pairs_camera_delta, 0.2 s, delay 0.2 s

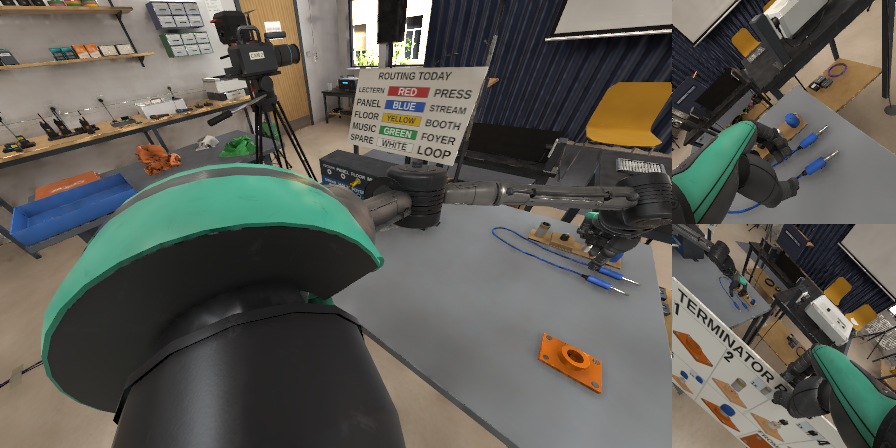R 630 166 -122, 3 79 62, 41 -57 71, 0, tips 15 40 124, 21 53 126, 4 51 123, -12 48 122, -27 49 108. L 568 75 486, 11 78 61, -77 46 -45, 30, tips 15 -24 124, 24 -69 125, 6 -70 125, -10 -40 66, -21 -39 59. Base. Head 69 37. Camera 479, -9 -77 -63

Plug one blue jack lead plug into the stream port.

R: position x=+0 y=-1 z=+0 thumb thumb_x=-2 thumb_y=+33 thumb_z=-17 index index_x=-2 index_y=-24 index_z=-13 middle middle_x=+1 middle_y=-5 middle_z=-3 ring ring_x=+1 ring_y=-6 ring_z=-3 | L: position x=+0 y=+0 z=+0 rotation rx=-0.1 ry=+0.1 rz=+0.0 grip=-1 thumb thumb_x=+0 thumb_y=+1 thumb_z=+0 index index_x=+1 index_y=-1 index_z=+1 middle middle_x=+0 middle_y=+0 middle_z=+0 ring ring_x=+0 ring_y=+0 ring_z=-1 little little_x=+0 little_y=+0 little_z=-1 | base forward=+0 left=+0 turn_left=+0.0 | head pan=-0.1 tilt=+0.0
